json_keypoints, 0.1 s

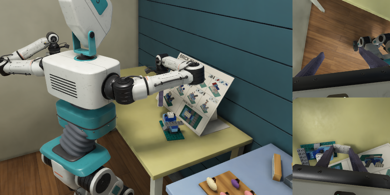R 458 -169 901, 1 1 -100, 86 51 2, 56. L 219 439 973, 0 0 -100, 0 -100 0, 128. Base. Camera -633 -813 1569, 74 50 -45, 57 -82 1
{"right": {"points": [456.7, -169.9, 1020.9, 425.7, -188.0, 900.3, 491.3, -149.1, 901.7]}, "left": {"points": [219.3, 439.8, 1092.6, 219.4, 365.4, 972.8, 219.2, 513.4, 972.3]}, "base": [0.0, 0.0, 0.000]}

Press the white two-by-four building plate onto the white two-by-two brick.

{"right": {"points": [434.7, -221.4, 1031.0, 408.8, -240.9, 910.8, 460.9, -200.0, 911.2]}, "left": {"points": [219.5, 439.5, 1092.8, 219.6, 365.4, 972.9, 219.4, 513.4, 972.6]}}
